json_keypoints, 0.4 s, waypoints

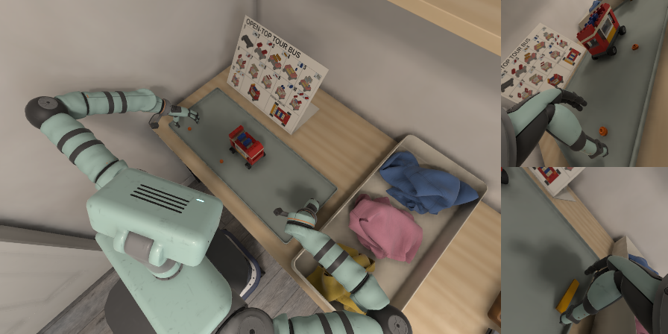R 474 -128 43, 0 0 -100, 100 5 0, 51, tips 13 -4 105, 13 83 105, 5 36 63. L 399 473 53, 3 -2 -100, -88 47 -3, 70, tips 12 2 104, 20 -81 105, 6 -81 105. Base. Camera 227 -146 897, 24 31 -92, 72 -69 -4
{"right": {"points": [474.3, -127.7, 162.7, 438.7, -129.7, 42.7, 509.6, -125.9, 42.6], "thumb": [12.6, -4.1, 104.9], "index": [12.8, 82.7, 105.4], "middle": [5.2, 36.5, 62.5]}, "left": {"points": [395.5, 475.2, 173.1, 358.9, 494.5, 51.7, 438.7, 452.1, 54.6], "thumb": [12.5, 2.3, 104.2], "index": [20.1, -80.9, 105.4], "middle": [5.7, -80.6, 105.5]}, "base": [0.0, 0.0, 0.000]}

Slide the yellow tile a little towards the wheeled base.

{"right": {"points": [474.5, -127.9, 162.4, 438.8, -130.0, 42.5, 509.7, -126.1, 42.3], "thumb": [12.6, -4.4, 104.8], "index": [12.8, 82.9, 105.3], "middle": [5.2, 37.2, 62.0]}, "left": {"points": [393.5, 477.5, 156.9, 357.7, 499.1, 35.6, 436.2, 453.8, 38.2], "index": [20.1, -80.7, 105.4]}}
